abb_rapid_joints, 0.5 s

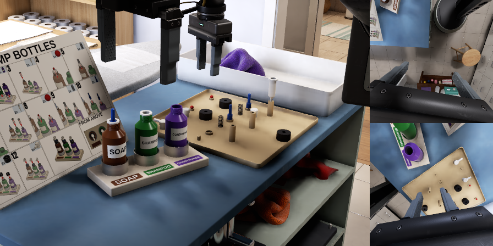R joints 107 32 -120 116 -65 4 -64, 473 -237 205, 1 0 -100, 81 -58 0, 44. L joints 147 52 -127 130 -78 31 -134, 389 360 404, 0 0 -100, -91 42 0, 110. Torso joints 877. Base. Camera 80 1046 650, 30 -86 -40, -94 -34 3
T_ROB_R: MoveAbsJ [106.7,32.4,-119.6,115.8,-65.5,3.8,-63.7], vmax, fine, tool0;
T_ROB_R: g_MoveTo 43.5;
T_ROB_L: MoveAbsJ [146.7,51.8,-126.6,129.8,-77.8,31.5,-134.5], vmax, fine, tool0;
T_ROB_L: g_MoveTo 110.0;
Set_torso [876.8];
Set_base [0.0,0.0,0.0];

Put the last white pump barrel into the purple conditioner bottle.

T_ROB_R: MoveAbsJ [111.5,55.1,-127.3,125.2,-67.3,-1.0,-78.2], vmax, fine, tool0;
T_ROB_L: MoveAbsJ [146.6,51.8,-126.6,130.0,-77.8,31.3,-134.3], vmax, fine, tool0;
